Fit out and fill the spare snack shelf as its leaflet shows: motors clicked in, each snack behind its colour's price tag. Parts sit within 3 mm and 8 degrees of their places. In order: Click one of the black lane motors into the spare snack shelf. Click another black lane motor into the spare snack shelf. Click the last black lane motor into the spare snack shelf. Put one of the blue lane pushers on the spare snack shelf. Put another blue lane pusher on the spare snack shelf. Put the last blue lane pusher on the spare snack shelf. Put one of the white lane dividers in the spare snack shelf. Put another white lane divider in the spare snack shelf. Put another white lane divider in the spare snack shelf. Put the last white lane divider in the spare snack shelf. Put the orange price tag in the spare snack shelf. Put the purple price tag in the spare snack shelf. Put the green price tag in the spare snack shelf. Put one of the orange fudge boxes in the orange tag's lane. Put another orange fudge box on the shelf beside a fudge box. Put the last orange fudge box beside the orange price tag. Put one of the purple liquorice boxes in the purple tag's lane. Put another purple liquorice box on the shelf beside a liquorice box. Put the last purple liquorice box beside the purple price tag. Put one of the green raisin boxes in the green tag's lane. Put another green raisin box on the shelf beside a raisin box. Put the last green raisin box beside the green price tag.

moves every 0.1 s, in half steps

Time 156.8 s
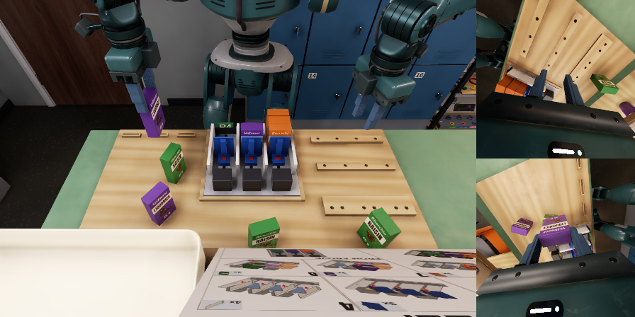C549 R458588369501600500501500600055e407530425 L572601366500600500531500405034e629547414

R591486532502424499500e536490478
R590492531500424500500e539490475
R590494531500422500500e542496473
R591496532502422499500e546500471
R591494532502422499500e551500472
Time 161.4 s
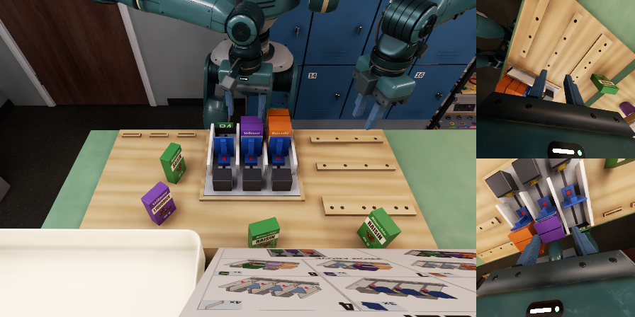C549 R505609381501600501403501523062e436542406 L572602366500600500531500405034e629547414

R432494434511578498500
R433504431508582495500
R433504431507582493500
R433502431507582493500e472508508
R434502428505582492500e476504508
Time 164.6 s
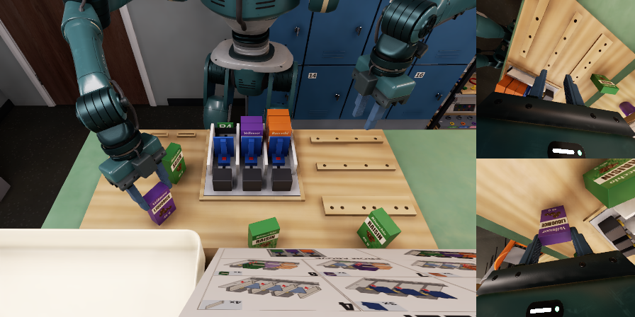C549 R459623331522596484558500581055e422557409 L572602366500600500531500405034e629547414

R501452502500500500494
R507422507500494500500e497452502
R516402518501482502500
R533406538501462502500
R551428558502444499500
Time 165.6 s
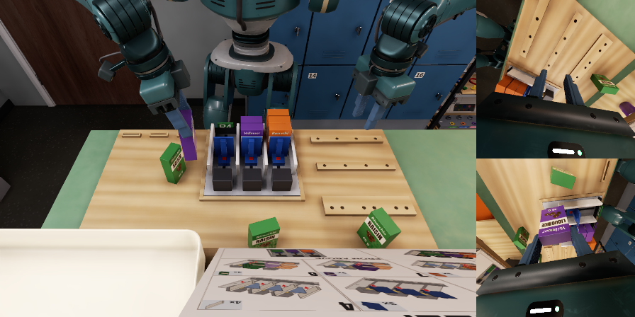C549 R479590356526596505481500598055e420540413 L572602366500600500531500405034e629547414

R565460577500424500500
R562462577500424500500e529478494
R561466578502424499500
R562476579502424499500
R563490578500422500500
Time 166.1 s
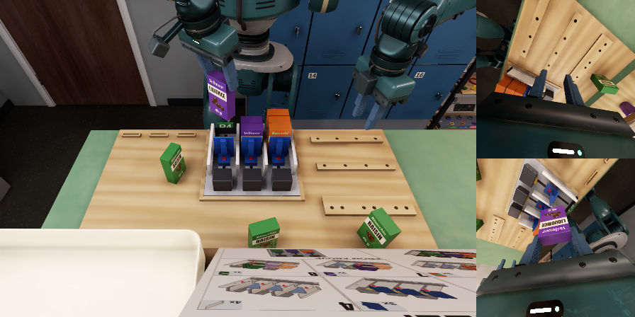C549 R496581377516596521421500561055e428536410 L572602366500600500531500405034e629547414

R562498577500422500500
R560504573500426500500
R547530560500440500500
R531562542500458500500e528524487
R516592521502478499500e511540488
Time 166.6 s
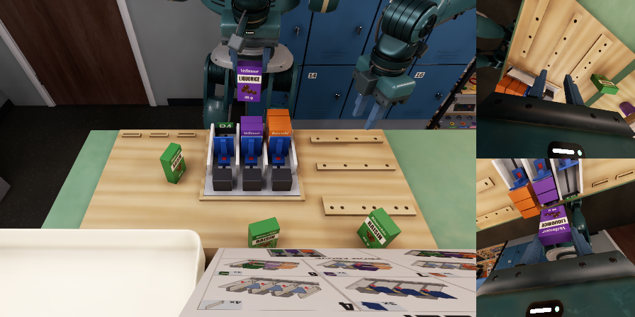C549 R510587394501597526400500505055e440539406 L572601366500600500531500405034e629547414

R507606507502492499500e503552489
R501592502e502544492
R501566502e500532496
R500534500
R500514500
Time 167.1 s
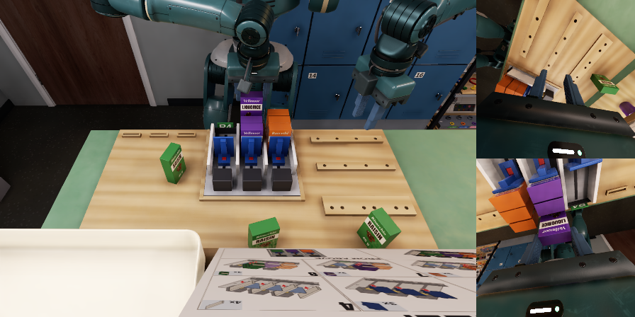C549 R511608395500596526400500501055e440549405 L572602366500600500531500405034e629547414

hold
hold
hold
R500510496
R500522493503500501500
R500530493
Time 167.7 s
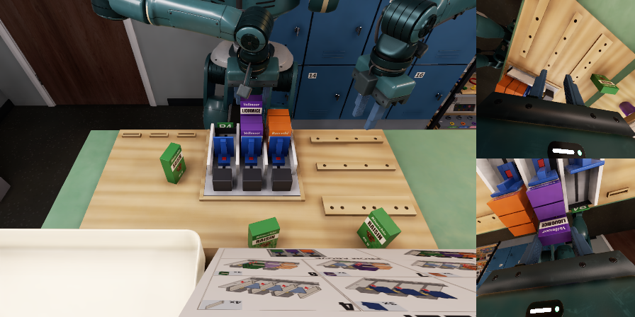C549 R511611394500596527400500501055e441550404 L572601366500600500531500405034e629547414

R501532494
R501534497
R500534500
R500528500
R500522500
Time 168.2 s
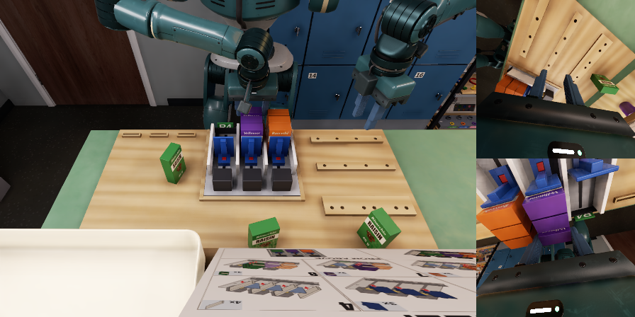C549 R511619393500596528400500501055e442555404 L572602366500600500531500405034e629547414

R500516500
R500510500
R500506500
hold
hold
R500500500
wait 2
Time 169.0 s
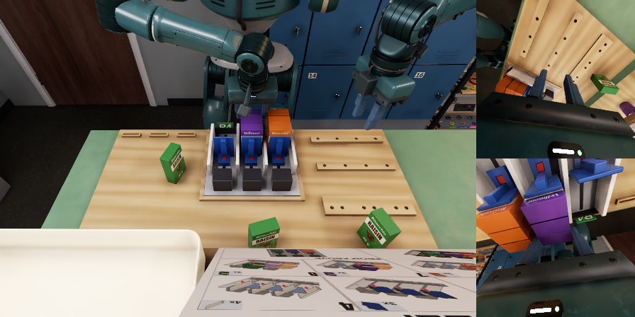C549 R511621394500596528400500501055e442556404 L572602366500600500531500405034e629547414

hold
R500502500500500500510 L501504476499500506533
R500504500500500500507 L502508447498498508500
L504514412496498512500
R500496500 L503518389493498516500
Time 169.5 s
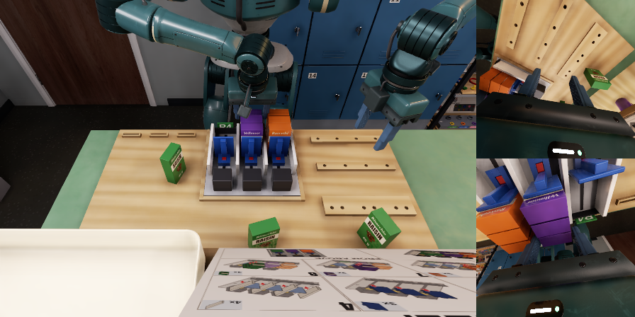C549 R511622394500596527400500501062e442556404 L572604352493600498532500405062e627548410

R500476500 L505520376493496516500
R500452500 L504518372492496517500e453504447
R497422499 L505520374492496517500e444508445
R487404499 L505524381492496517500e438514447
R452430502497500499500 L505532410491498513500e447524453
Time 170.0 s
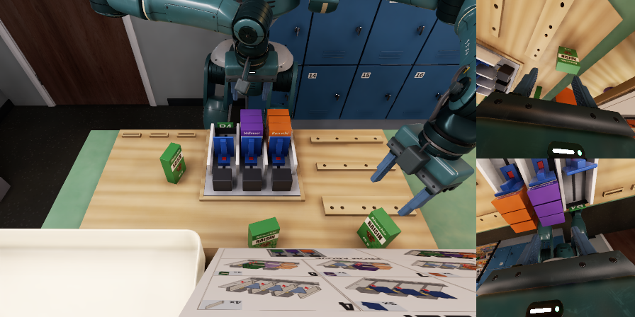C549 R508604394500596527400500501062e440548405 L573609319478597492535501406067e612550395

R412466506493500500500 L503536441494498509500
R388490509491500501500 L501526471
R380498509491502501500 L499510491
R378502509493502500500
R378502509493500500500e401494565
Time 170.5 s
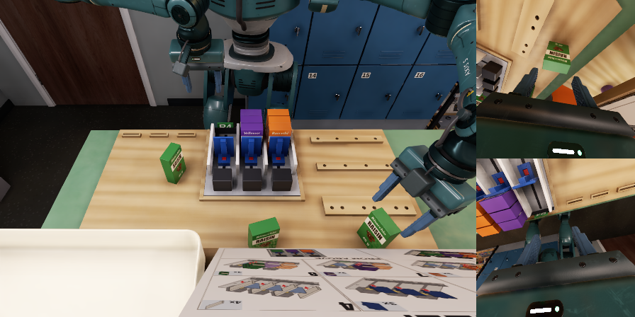C549 R478601396501598519400501502062e413545416 L574614314475596490535500406067e607554391

R378502509492500503500 L500500500
R378500509492500503500
R377502511494500502500
R377502511491502501500
R378502509491502501500
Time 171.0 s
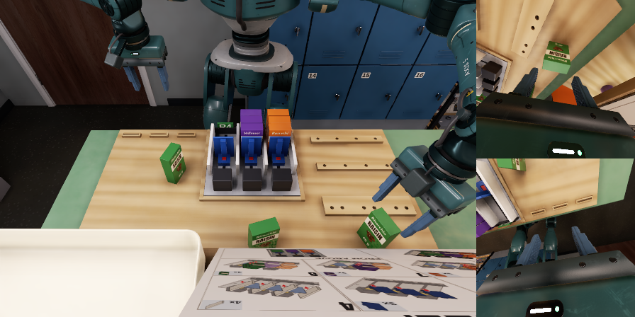C549 R445602399501599510400501503062e389547438 L574614314475596490535500406067e607554391

R378500509492500503500e447510595
R379500510492500503500e459506592
R380500509492502503500
R382500508492502503500
R390500510494500502500
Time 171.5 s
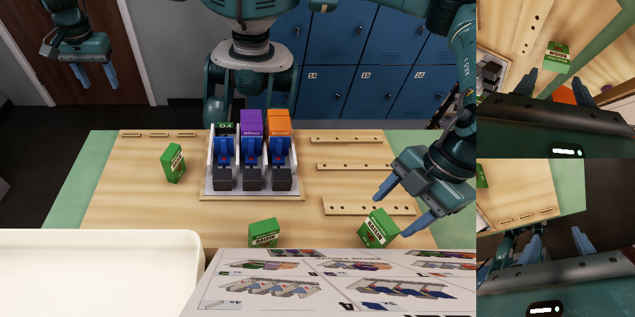C549 R413602401500600503400500504062e378551463 L574614314475596490535500406067e607554391

R415500508494500502500
R443500503
R472500501498500501500
hold
hold
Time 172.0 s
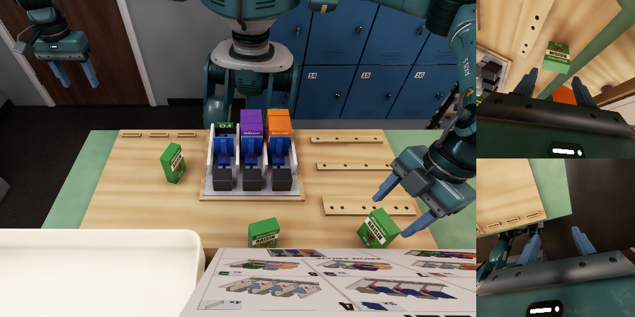C549 R402602402500600500400500503062e376553472 L574614314475596490535500406067e607554391

hold
L500520500
R499500498 L501540502
L501546502
L501542502
